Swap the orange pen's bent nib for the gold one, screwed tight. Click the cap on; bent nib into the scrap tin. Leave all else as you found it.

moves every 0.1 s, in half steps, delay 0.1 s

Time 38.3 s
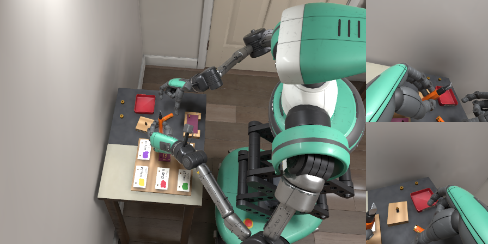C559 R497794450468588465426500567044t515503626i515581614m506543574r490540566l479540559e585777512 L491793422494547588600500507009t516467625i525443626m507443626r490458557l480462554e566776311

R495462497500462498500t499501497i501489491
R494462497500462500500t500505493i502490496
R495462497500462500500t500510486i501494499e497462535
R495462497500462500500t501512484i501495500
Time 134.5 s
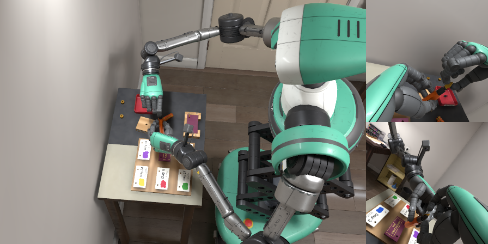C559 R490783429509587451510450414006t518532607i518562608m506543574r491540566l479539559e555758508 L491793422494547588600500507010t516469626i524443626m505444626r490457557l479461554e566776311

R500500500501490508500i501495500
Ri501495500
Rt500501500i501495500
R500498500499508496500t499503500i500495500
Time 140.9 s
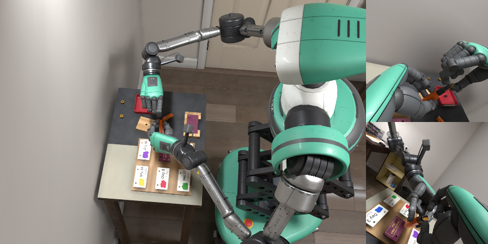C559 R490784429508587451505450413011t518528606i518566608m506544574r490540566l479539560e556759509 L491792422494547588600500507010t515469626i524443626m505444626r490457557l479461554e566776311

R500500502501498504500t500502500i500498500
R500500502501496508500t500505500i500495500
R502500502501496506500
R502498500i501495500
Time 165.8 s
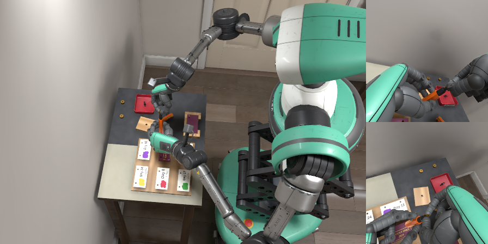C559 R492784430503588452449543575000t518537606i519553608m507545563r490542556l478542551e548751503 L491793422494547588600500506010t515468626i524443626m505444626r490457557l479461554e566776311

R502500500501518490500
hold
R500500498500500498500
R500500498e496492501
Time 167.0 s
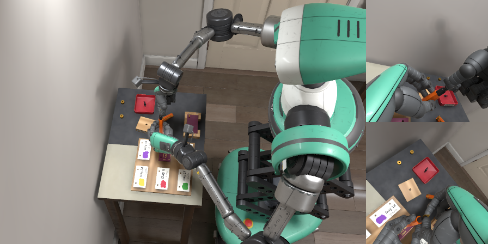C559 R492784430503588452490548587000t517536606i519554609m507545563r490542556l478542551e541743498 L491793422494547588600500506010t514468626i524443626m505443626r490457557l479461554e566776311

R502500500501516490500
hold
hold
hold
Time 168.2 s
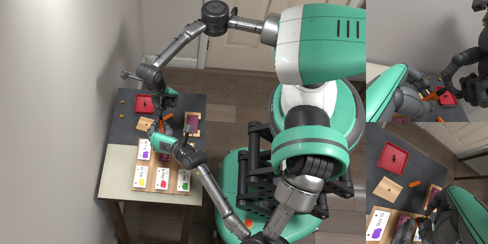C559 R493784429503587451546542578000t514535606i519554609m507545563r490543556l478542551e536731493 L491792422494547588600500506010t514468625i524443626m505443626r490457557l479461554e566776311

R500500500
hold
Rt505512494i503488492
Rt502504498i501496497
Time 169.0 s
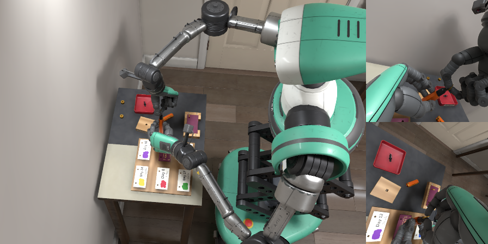C559 R493784429503587451547542578001t514534606i519555609m507545563r490543556l478542551e536732493 L491793422494547588600500506010t514468625i524443626m505443626r490457557l479461554e566776311

Rt500495500i499508500m500500502r500499501l500499501
Rt502495500i499511499m500499506r500499504l500500503
Rt503498500i499507499l500499503
Rm500500506r500499507l501498506
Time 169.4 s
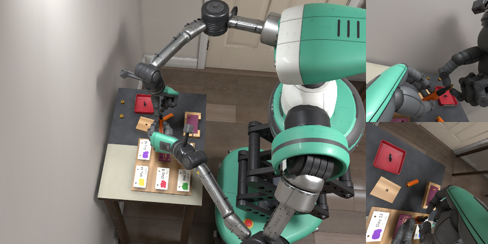C559 R493784429503587451547542578011t515528606i518565608m507544568r490541559l478541553e536732493 L491793422494547588600500506010t514468626i524443626m505443626r490457557l479461554e566776311

Rt502501500m499500506
Rr500499505l500500503
R500500500500498502500r500500502l500500502
R500500500501486508500i500499500m500500501r500500502e501478506
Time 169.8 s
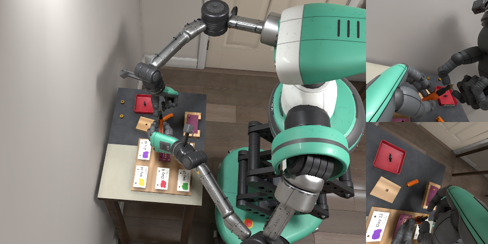C559 R493784429503587451547542578010t517529606i518565608m506543573r490540565l478540558e536732493 L491793422494547588600500506010t514468626i524443626m505443626r490457557l479461554e566776311

R500500502500468518500r500500501
R500498502498448529500e510474527
R501500504497434537500
R499498504497426541500
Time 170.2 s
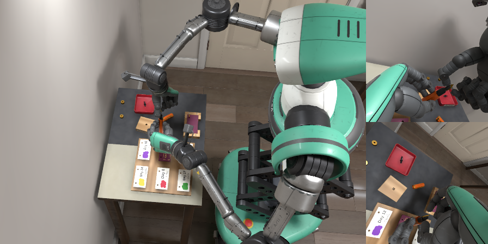C559 R492784429503587451510548587009t517529606i518565608m506543574r490540566l478539559e538727498 L491793422494547588600500506010t514468626i524443626m505443626r490457557l479461554e566777311

R498500502497426541500
R498500500499440534500
R500500500499456524500
R500500500500476512500
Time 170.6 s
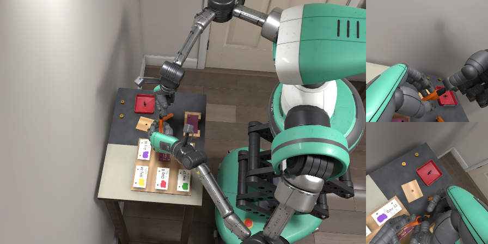C559 R492784430503588452464546581009t517529606i518565608m506543574r490540566l478539559e543726506 L491793422494547588600500506010t514468626i524443626m505443626r490457557l479461554e566777311

hold
hold
R502498500501492506500t500502500i500497500 Lt501488497i499504499m501505498r500502509l500499505
R502496500504486512500t500505500i500495500 Lt503473490i497512495m500512494r500502507l500499504
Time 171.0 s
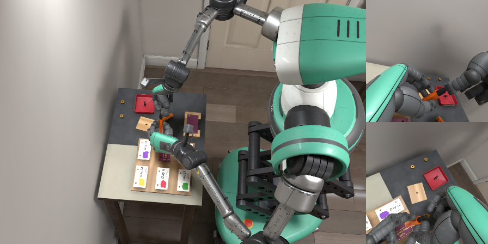C559 R492784430503588452456544578009t517529606i518564608m506543574r490540566l478539559e544727507 L491793422494547588600500506010t514468626i524443626m505443626r490457557l479461554e566777311

R502496500503488510500 Lt505460481i496519492m499518490r500501503l500499500
R500498500i500495500 Lt506455477i495522490m498521487r500500497
Ri500495500 Lt506456477i494521490m497522487
Rt500497500i500495500 Li493519491r500500497l501499498
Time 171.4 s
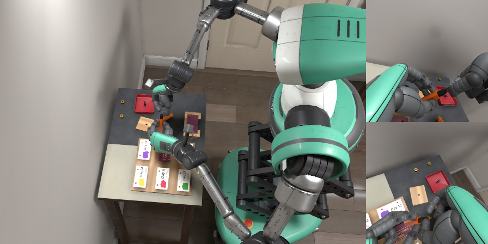C559 R492784430502589454448541575002t517534607i518558608m506543574r490540566l478539559e544726508 L491793422494547588600500506009t514468625i525445626m508443626r490459560l479460555e566777311

Ri501495500 Lt508456477r500499497l500499498
R502500500500502498500i501495500
R502500500501510494500t501502499i501498498l501500500 Li499521490r500499498l500500498
R502498498501518492500t501510496i501493495m500500498r500500498l501500499
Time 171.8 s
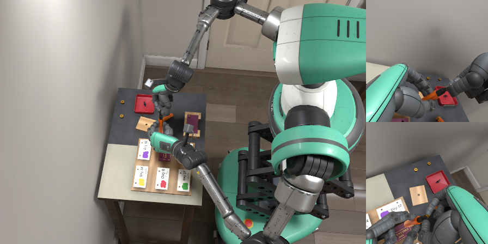C559 R492784430502589454450541576002t517531606i519554609m506543574r490540566l478539559e544726508 L491793422494547588600500506009t514467625i519444626m507443626r490458558l478459553e566777311

R500498498500524488500t502517491i503487489m500500497r500500497l501500497
R500498498500528486500t503520488i504483487m500500497r500500497 Lr499499499l500499499
R500500500502530484500m500500497r500500497l501500497
R502500500502528484500t503520488i504481487m500500497r500500497
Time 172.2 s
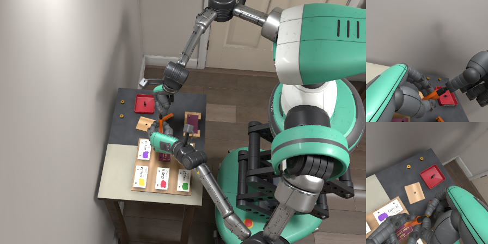C559 R492784430502589454468545584000t517536605i519553607m506543571r490540563l479539556e541727504 L491793422494547588600500506009t515467625i523444626m507443626r490458557l478459552e566777311

R502498500500528486500i504481486m500500497l500500498
R502498500500526486500m500500497r500500497l500500498
R502500498500524488500t504520486m500500497l500500498
R500500498500522488500
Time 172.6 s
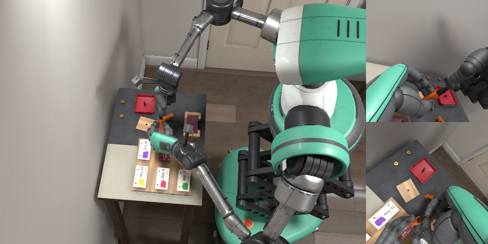C559 R492784430502589453490546588000t516536606i519553608m506544567r490540560l479539554e539728500 L491793422494547588600500506009t515467625i523443626m507443626r490457556l478459551e566776311

R500500498501520490500i504480484m500500497r500501498l500501498 L500498500
R502500498501518490500
R502500500501516492500
R500500500501514494500m500501499r500501498l500501499
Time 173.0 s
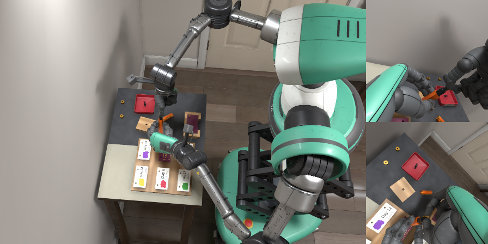C559 R493784429502589453505546588000t515536606i519553608m506544564r490541558l479540552e538728498 L491793422495547588600500506009t515467625i523443626m507443626r490457556l478459551e566776311

Li496520490m497522486
R500500498500502498500
Rr499502499l500501500 Li495519491
Li492517492
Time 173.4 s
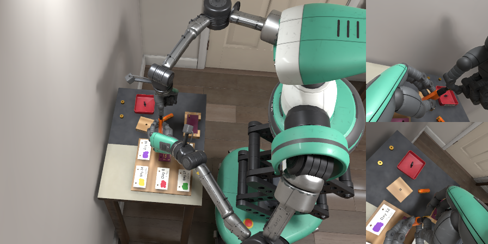C559 R492784429502589454510546588000t515536606i519553608m506545563r490542556l478541551e538729498 L491793422494547588600500506009t516467625i528444625m507443626r490457556l478459551e566776311

R500502500t506520487i504482486 Lt505459479i493516493m498521488
R500502498501488506500t506517489i503484488 Lt505463483i495516493m498519489
R500504498500478512500t506516490i503485489e505492509 Lt505466485i495514494m499517490
R500504498500472514500t506515491i503486490 Lt505468487i496513495m500516492
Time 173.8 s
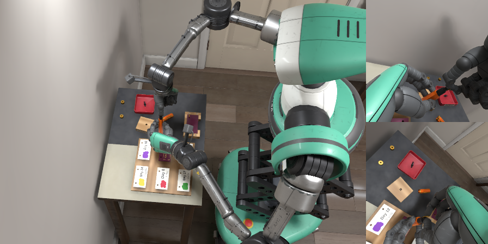C559 R492784429502589454504546589000t515536606i519553608m506545563r490543556l478542551e539728499 L491793422494547588600500506009t514467625i525443626m505443626r490457556l478459551e566776311

R500502500500476512500t505514492i502487491 Lt505470488m499516491
R500502498499484508500t505513493i503488492 Lt504471489i497513495m496517491
R500502498t504512493i502489492 Lt504473490m497517491
Ri502489493 Li497513495
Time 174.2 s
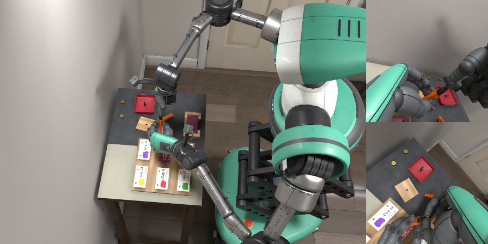C559 R492784429502589454488546588000t517535606i519553608m506545563r490543556l478542551e540727501 L491793422494547588600500506010t516467625i525442626m510442626r490457556l478459551e566776311

Li497512495
Lt505473490m500515492l501501501
Rt504511494 Lt504479493i498510496m501512494
Ri502490494
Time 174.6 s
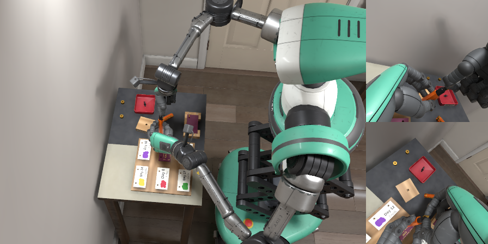C559 R492784429502589454488546588000t517535606i519553608m506545563r490543556l478542551e540727501 L491793422494547588600500506010t514467625i524442626m505442627r490457556l478459552e566776311

Lm500512494l501501501
hold
Ll501501501
hold
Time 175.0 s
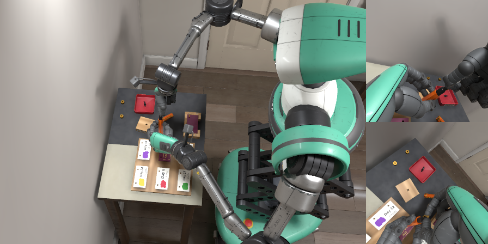C559 R492784429502589454488546588000t517535606i519553607m506545563r490543556l478542551e540727501 L491793422494547588600500506010t514467625i524442626m506442627r490457557l479461553e566776311

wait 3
Rt502506497i501495497
Rt499500500i500499500
Rt500499500i500501500
Rt501498500i500502500
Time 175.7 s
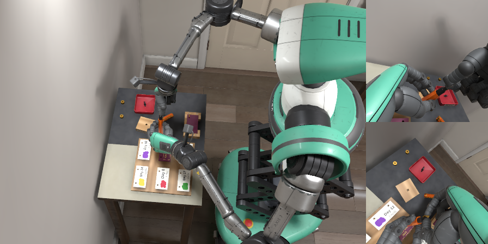C559 R492784429502589454488546588000t516535606i519553608m506545563r490543556l478542551e540727501 L491793422494547588600500506010t515467625i524442626m506442627r490457557l479461553e566776311

Rt501497500i500503500
Rt500496501i499503500
Rt500492501i499511500m500499504r500498504l501498502
Rt500495501m500500506r500499503l500499503
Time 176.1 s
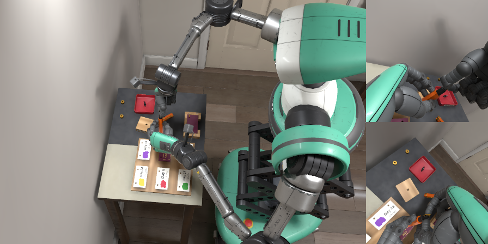C559 R492784429502589454488546588006t517530606i518558608m506544564r490543557l478542551e540727500 L491792422494547588600500506010t515468625i525442626m506442626r490457557l479461553e566776311

Rt501498500i499507500m500500506r500498507l501498506
Rm500500506r500500504l500499503
Rm500499505r500500504
Rr500500502l500500502
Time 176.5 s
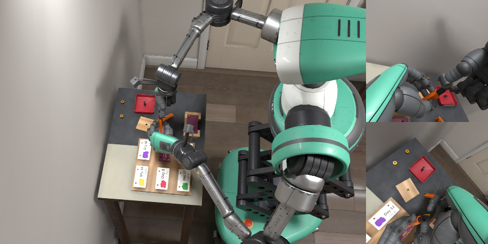C559 R492784429502589454488546588011t517528607i517565608m506544572r490541563l478540556e540727500 L491793422494547588600500506010t515468625i525442626m506442626r490457557l479461553e566776311

Rm500500502r500500502
Rr500500502
Rl501500502
Rm500500501r500499501
hold
R500496502r500499501
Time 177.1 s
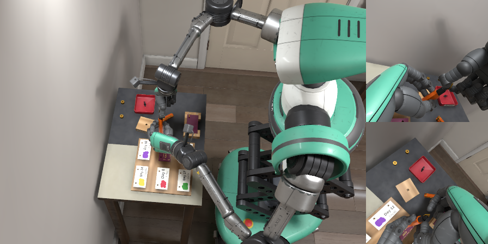C559 R492784429502589454488546588011t518528607i517565608m506543574r490540566l479540559e540727500 L491793422494547588600500506010t515468625i525442626m506442626r490457557l479461553e566776311

R501490504
R499480510
R500472516
R501466524
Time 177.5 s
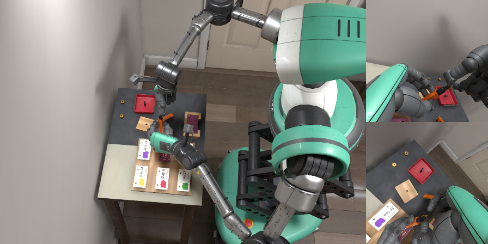C559 R492780432502589454488546588011t518528607i517565608m506543574r490540566l479540559e540726502 L491793422494547588600500506010t515468625i525442626m506442626r490457557l479461553e566776311

R505464536
R506470542
R505480538
R504488526
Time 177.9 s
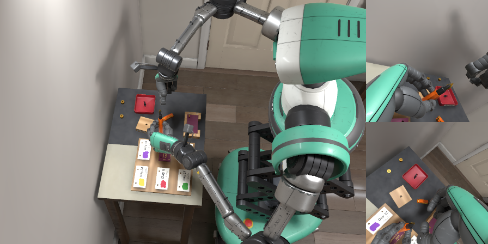C559 R493775439502589454488546588011t518528606i517565608m506543574r490540566l479540559e544724508 L491793422494547588600500506010t515468625i525442626m506442626r490457557l479461553e566776311

hold
hold
R502500500
hold
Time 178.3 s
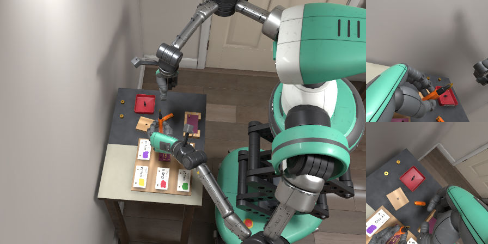C559 R493774440502589454488546588011t518528606i517565608m506543574r490540566l479540559e545724509 L491793422494547588600500506010t515468625i525442626m506442626r490457557l479461553e566776311

hold
R500500500t500500501i500501502
Rt500494509i498509511
Rt501480517i497524517
Rt501470516i498532513
Rt500468507i500526505
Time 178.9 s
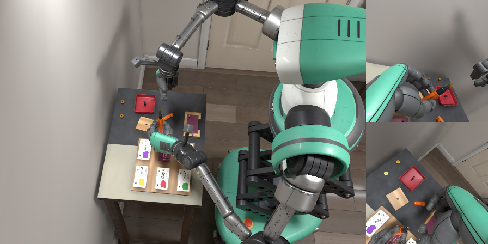C559 R493774440502589454488546588032t518516620i515583623m506543574r490540566l479540559e545724509 L491793422494547588600500506010t515468625i525442626m506442626r490457557l479461553e566776311

Rt498478500
Rt497489499i501507499
Rt497495499i500504499
hold
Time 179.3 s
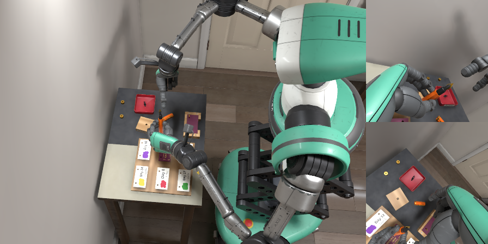C559 R493774440502589454488546588070t516488623i515604624m506543574r490540566l479540559e545724509 L491793422494547588600500506010t515468625i525442626m506442626r490457557l479461553e566776311

hold
hold
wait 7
R500500502500500502500t500506502i500491502
R502504502503498504500t500512502i500485502
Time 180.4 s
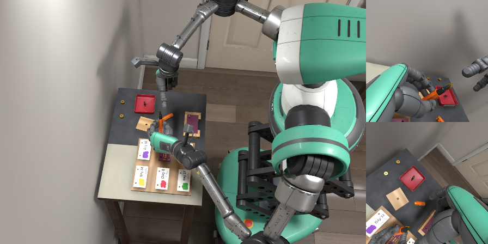C559 R493774440502589454488546588070t515488623i515604624m506543574r490540566l479540559e545724509 L491793422494547588600500506010t515468625i525442626m506442626r490457557l479461553e566776311

R503508504503494508500t500514501i500484501
R505510505506492513500t500511500i500488500
R507512509506490517500t500508499i500489500e512494516
R507514509509490519500t500511500i500488500
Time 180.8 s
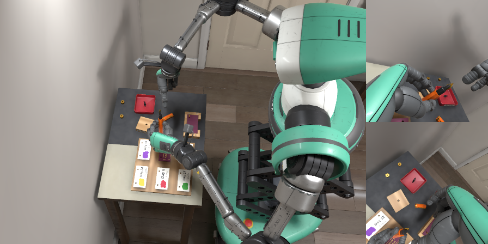C559 R494777442496590457479542589045t515504624i515585625m506543574r490540566l479540559e547724511 L491793422494547588600500506010t515468625i525442626m506442626r490457557l479461553e566776311

R507516509509490519500t500513500i500488500
R507516509509490519500t500512500i500488500
R507516509509488519500t500510500i500495500
R507516509509488519500t500509500i500496500
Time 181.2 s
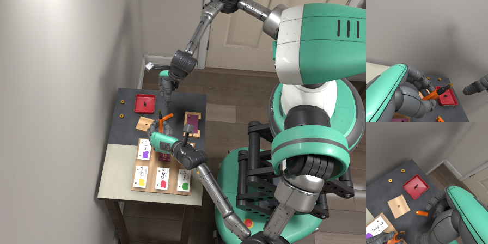C559 R495780444487592462467532589024t515518624i515571626m506543574r490540566l479540559e549724514 L491793422494547588600500506010t515468625i525442626m506442626r490457557l479461553e566776311

R507518509509490519500t501504500i501493499m500500499r500500499
R507518509509490521500t501500500i500498500m500501500r501500500
R507516509509488521500t500500499m500501500r501500500
R508518511509488519500t500511498i500492498m500500499r500500499l500500499
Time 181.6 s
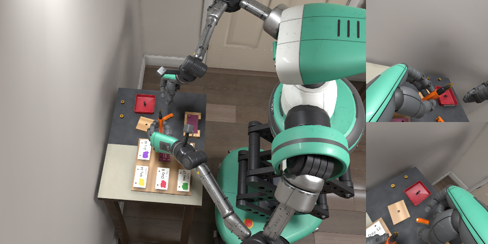C559 R495784446476591466456521587020t515521624i516569625m506544574r491540566l479540559e552726517 L491793422494547588600500506010t515468625i525442626m506442626r490457557l479461553e566776311

R508518511509490519500t500502500i500501500m500499500r499500500l500499500
R508518511509490519500t500504500i500496499
R507518509509488519500t500496501i500505501m500500501
R507522509507490519500e512506511
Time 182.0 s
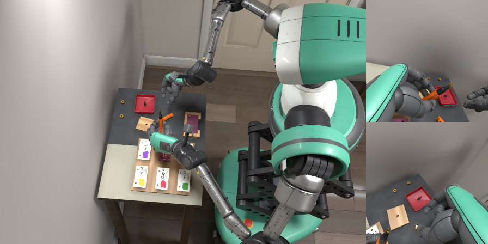C559 R496787448468590469448510585013t515526624i516566625m506543574r490540566l479539559e555728520 L491793422494547588600500506010t515468625i525442626m506442626r490457557l479461553e566776311

R507530507506492515500
R505538505506494511500t500499500i499502500
R503552504503496508500
R503562504
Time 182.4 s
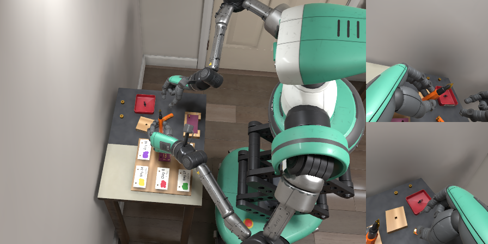C559 R497795450460587471442500582017t515524624i515569625m506543574r490540566l479539559e556731520 L491793422494547588600500506010t515468625i525442626m506442626r490457557l479461553e566777311

R502566502e494526489
R500568500
R500562500
R502554500e505542493
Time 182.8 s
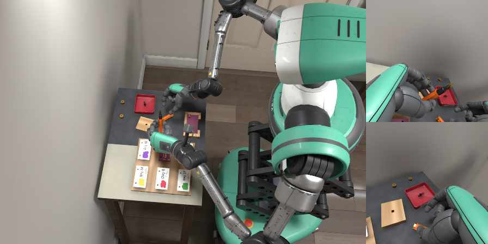C559 R497808450459587471442500582017t515524624i515570625m507543574r490540566l479539559e555738518 L491792422494547588600500506010t515468625i525442626m506442626r490457557l479461553e566776311

R502538500e508534497
R502524502
hold
R500502500
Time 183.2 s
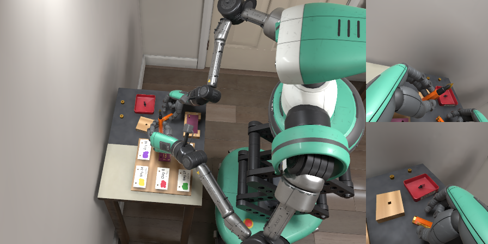C559 R497815450459587471442500582017t515524624i515570625m507543574r490540566l479539559e556742517 L491793422494547588600500506010t515468625i525442626m506442626r490457557l479461553e566776311

hold
hold
R504498501
R508498503
R508504503
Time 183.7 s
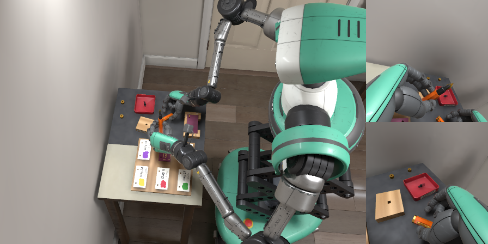C559 R498815450459587471442500582017t515524624i515570625m507543574r490540566l479539559e556742518 L491793422494547588600500506010t515468625i525442626m506442626r490457557l479461553e566776311

R506508501
R504510499
R502508500
R502506500
